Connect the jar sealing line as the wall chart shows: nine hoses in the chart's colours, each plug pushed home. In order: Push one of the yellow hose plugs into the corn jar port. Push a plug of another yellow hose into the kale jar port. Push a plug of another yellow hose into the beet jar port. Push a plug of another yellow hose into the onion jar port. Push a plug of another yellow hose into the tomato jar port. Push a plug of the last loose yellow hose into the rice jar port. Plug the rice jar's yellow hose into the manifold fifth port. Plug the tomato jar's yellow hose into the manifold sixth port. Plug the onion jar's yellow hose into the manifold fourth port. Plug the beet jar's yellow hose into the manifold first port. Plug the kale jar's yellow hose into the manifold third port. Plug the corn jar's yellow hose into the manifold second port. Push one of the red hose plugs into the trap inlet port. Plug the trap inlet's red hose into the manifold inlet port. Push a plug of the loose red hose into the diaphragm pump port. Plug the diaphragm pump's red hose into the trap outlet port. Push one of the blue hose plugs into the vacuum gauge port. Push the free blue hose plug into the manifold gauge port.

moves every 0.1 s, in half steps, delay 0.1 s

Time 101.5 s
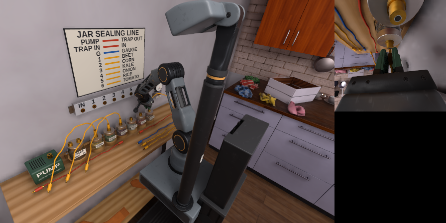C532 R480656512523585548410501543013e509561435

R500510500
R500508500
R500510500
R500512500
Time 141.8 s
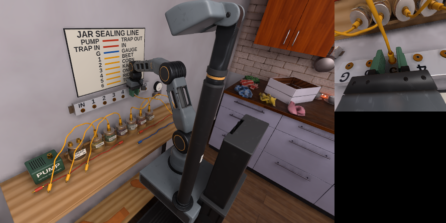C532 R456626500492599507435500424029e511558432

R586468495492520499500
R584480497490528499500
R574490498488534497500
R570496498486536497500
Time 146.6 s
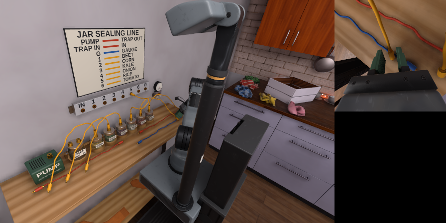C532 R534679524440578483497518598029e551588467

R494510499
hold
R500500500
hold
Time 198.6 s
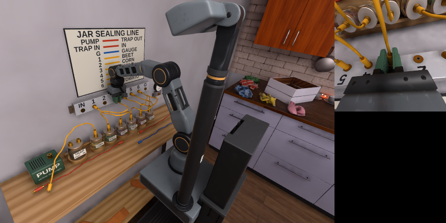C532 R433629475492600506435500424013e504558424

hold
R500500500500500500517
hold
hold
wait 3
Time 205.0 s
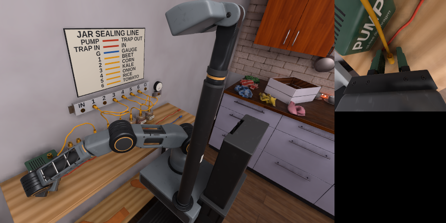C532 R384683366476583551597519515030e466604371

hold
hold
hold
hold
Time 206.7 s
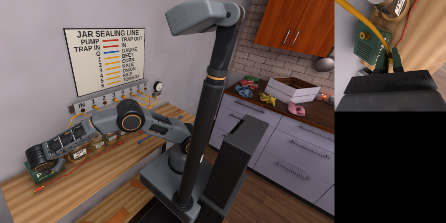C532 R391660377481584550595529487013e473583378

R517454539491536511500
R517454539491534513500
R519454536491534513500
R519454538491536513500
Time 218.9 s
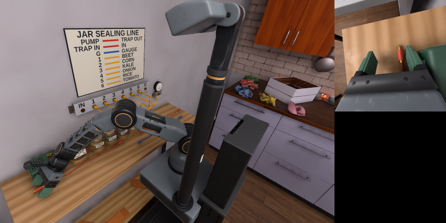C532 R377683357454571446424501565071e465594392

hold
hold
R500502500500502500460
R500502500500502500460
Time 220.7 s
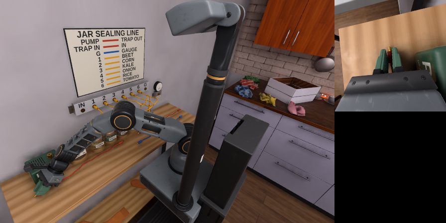C532 R377685357454571446425501566013e464595392

R545438504512498495500
R566438502521494490500
R568446500527492488500
R566456502531490483500
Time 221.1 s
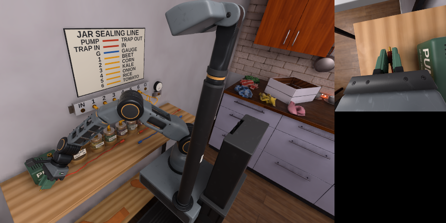C532 R387672357458578453423498564013e472582391

R564462502535490483500
R563464505535490483500
R565464504535490483500
R565462504535490483500
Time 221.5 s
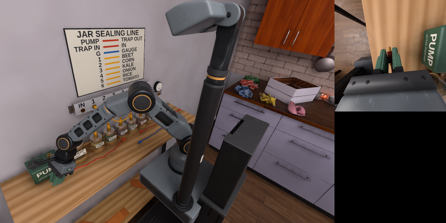C532 R401664358471591470418493556013e482570389

R563462505535490483500
R563462505535490483500
R563462507537492483500
R565460506537492483500
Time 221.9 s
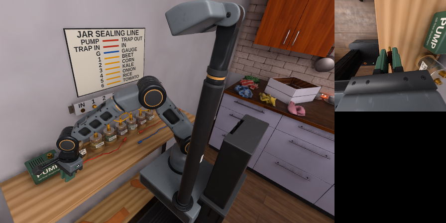C532 R415656359484598492413490547013e491563386

R563458507535490483500
R563458505535490483500
R565460504535492483500
R565458504535490483500
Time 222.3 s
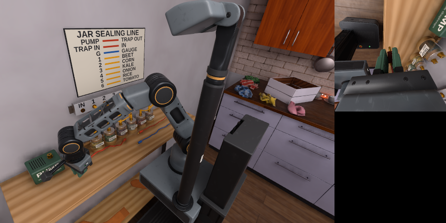C532 R428647360496598517408489538013e498559383

R563458505535490483500
R563456505535492483500
R563456507535492483500
R561454511535490483500
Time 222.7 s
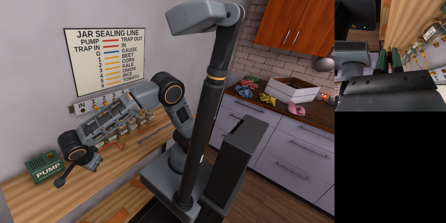C532 R442638361505591541405492529013e504556381

R556450517535490483500
R546446526535490483500
R518448549531492485500
R484454570525494488500
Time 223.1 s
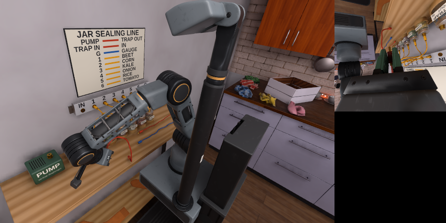C532 R452627365510578562402497520013e509554380

R451472581515498493500
R430494578
R418514569
R413526564
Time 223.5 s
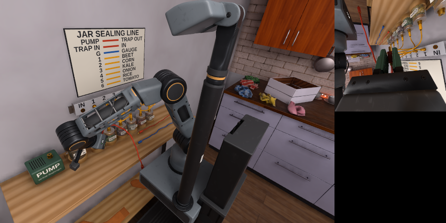C532 R441623382513571569402500519013e506555383

R413536560
R412542556
R412548552
R412550550
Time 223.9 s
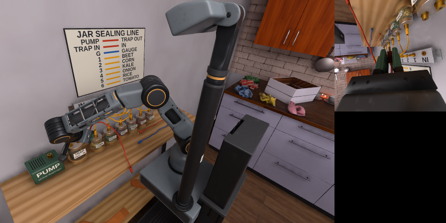C532 R423631394513571569402500519013e492562385

R414550552
R416548551
R424548551
R436546546
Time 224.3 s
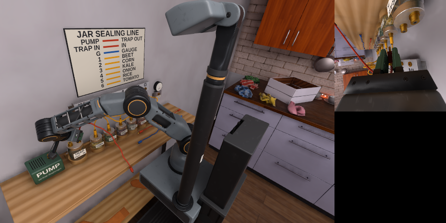C532 R405641405513571569402500519013e478575387

R457538540
R477530532
R492516519
hold
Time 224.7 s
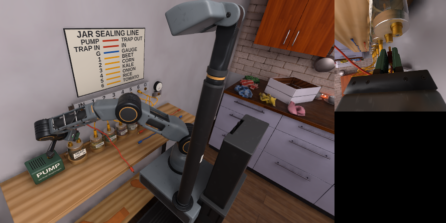C532 R397648413513571569402500519013e470585390

hold
hold
hold
R500500500502500500500
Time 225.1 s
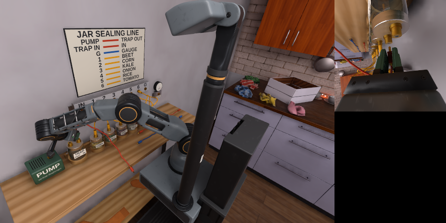C532 R397649413513571569402499519013e470585391

R500502500
R502506500502498498500
R502508500
R500510500
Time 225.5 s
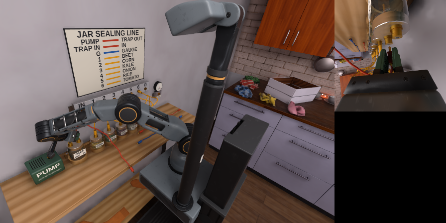C532 R397649413513570570402500518013e470585391

R500510500
R500512502
R500512502
R500512500
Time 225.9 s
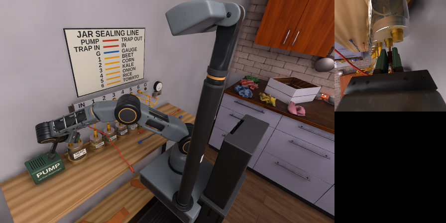C532 R397651413512570570402500518013e469586390

R500514500
R500518502
R500520502
R500522502
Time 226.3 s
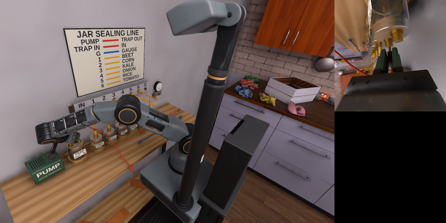C532 R397651413512569571402499518013e469586390

R500524502
R500528500
R498502500498500498500
hold
R500502502496500500500
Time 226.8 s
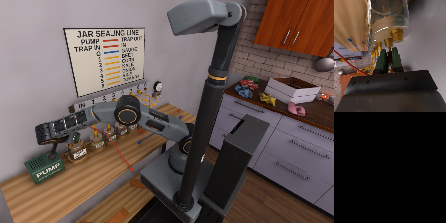C532 R397651413513569572402500518013e469587390

hold
hold
hold
hold
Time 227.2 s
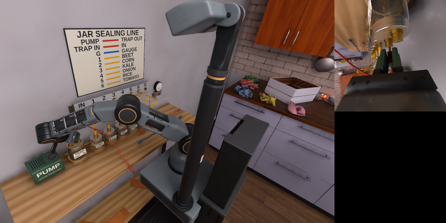C532 R397651413512570570402500518013e469586390

hold
R500498500498500500500
R500494500
R500494502508500497500
R502498502518500494500
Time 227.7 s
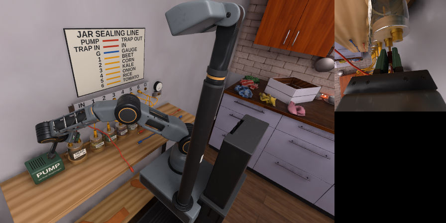C532 R397650413512571570402500518013e469586391

R502502500522502494500
R500500500522502496500
R500504502514500497500
R500508500
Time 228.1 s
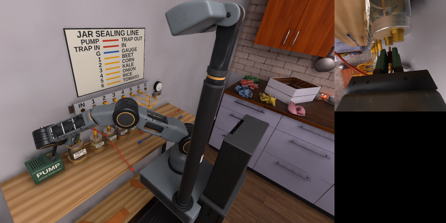C532 R397650414515559579402501519013e467590388

R502510500
R500510500
R500512502
R500512502
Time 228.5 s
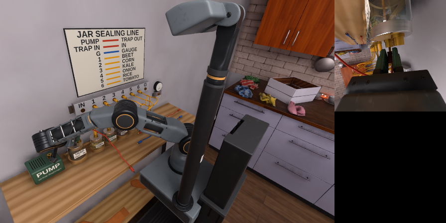C532 R397652413515557580402501518013e467591388

R500512502
R500512502
R500514502
R500516502
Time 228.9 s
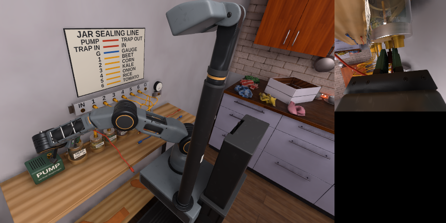C532 R397652413515557581402500518013e466592388

R502518502498500498500
R500522502
R500526502
R502530502
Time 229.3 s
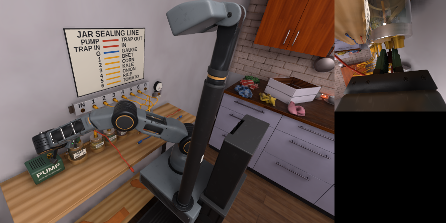C532 R397653413515556582402500518013e466592388

R498502502498500498500
hold
R500502502
hold
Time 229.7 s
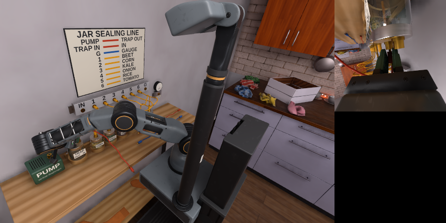C532 R397653414516556581402501518013e466593388

hold
hold
R502502502498500500500
R502508502
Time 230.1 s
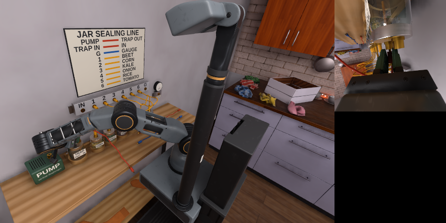C532 R397653413515556581402501518013e466592388

R502512502
R500518500498500498500
R500522502
R502528502
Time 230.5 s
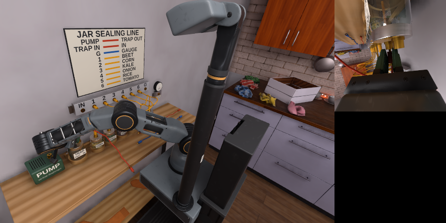C532 R397653413515556581402500518013e466592388

R500532502
R500536502
R498502500498500498500
R498500502496500498500
